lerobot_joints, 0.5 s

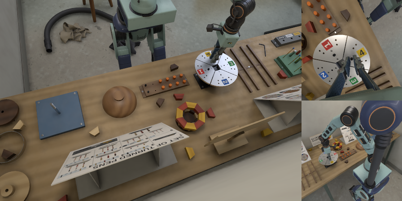R joints -47 27 -17 112 11 43 131, 403 246 945, 0 0 -100, -95 30 0, 14. Torso joints 376. Base. Camera 855 -318 1662, -40 22 -89, 34 94 8
{"j1.pos": -47.4, "j2.pos": 26.8, "j3.pos": -17.0, "j4.pos": 111.8, "j5.pos": 11.0, "j6.pos": 43.2, "j7.pos": 131.4, "grip.pos": 10, "t1.pos": 376.4, "forward.pos": 0.0, "left.pos": 0.0, "turn_left.pos": 0.0}

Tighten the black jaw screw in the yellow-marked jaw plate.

{"j1.pos": -43.8, "j2.pos": 26.5, "j3.pos": -12.5, "j4.pos": 111.9, "j5.pos": 8.0, "j6.pos": 42.7, "j7.pos": 115.6, "grip.pos": 12, "t1.pos": 376.3, "forward.pos": 0.0, "left.pos": 0.0, "turn_left.pos": 0.0}
